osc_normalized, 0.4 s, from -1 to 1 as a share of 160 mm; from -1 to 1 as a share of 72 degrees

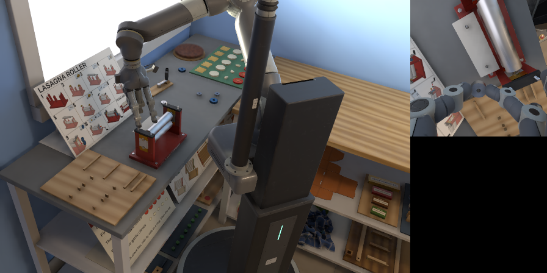R 354 385 1057, -1 -1 -100, -98 -19 1, 18, tips 0 -22 175, 30 100 174, 0 20 177, -30 95 176. Base. Camera -822 657 1870, 71 -35 -62, -38 -92 8

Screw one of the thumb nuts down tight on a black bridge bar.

[-0.378, 0.024, -0.080, 0.001, 0.000, 0.179, 0.96, 0.000, 0.000, 0.000, 0.000, -0.021, 0.011, 0.000, 0.000, 0.000, 0.000, 0.000, 0.000, 0.000, 0.000, 0.000]
